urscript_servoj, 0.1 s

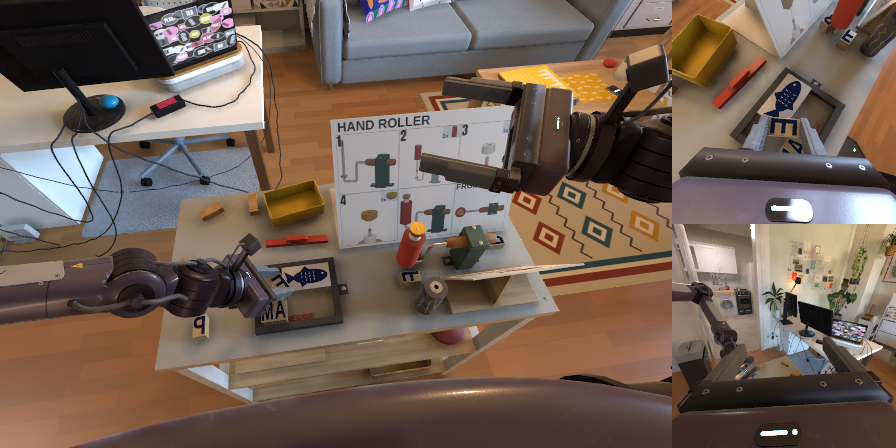R joints -11 42 40 138 -62 25 -118, 405 -173 450, 48 87 -7, 87 -47 13, 110. L joints 80 54 -123 119 -14 -19 -105, 408 65 79, 32 -53 -79, -86 -52 0, 44. Torso joints 844. Base. Head -8 56. Camera 124 -10 693, 55 -8 -83, -14 -99 0
servoj([-0.1878, 0.7294, 0.6911, 2.4138, -1.0833, 0.4364, -2.0581]) # right
rq_move(0) # right
servoj([1.4033, 0.9339, -2.1485, 2.0821, -0.2502, -0.3370, -1.8289]) # left
rq_move(154) # left
set_torso([0.844])
set_base([0.000, 0.000, 0.0000])
set_head([-0.1402, 0.9763])

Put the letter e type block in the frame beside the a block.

servoj([1.4354, 0.9268, -2.1580, 2.0667, -0.2912, -0.2180, -1.9243]) # left
rq_move(176) # left
set_base([0.000, 0.000, -0.0001])
